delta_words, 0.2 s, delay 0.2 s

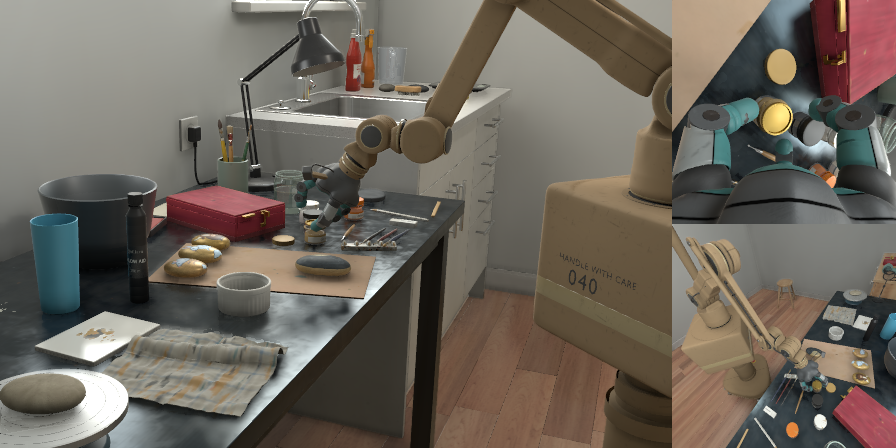R -26 439 1595, -53 82 22, -4 -29 96, 59, tips 0 -40 120, 34 20 120, -34 20 120. Camera 504, 1 28 96, 100 -3 0

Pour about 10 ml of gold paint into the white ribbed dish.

R left 2 down 30 away 1 close 1t500501500i499500499m501500499
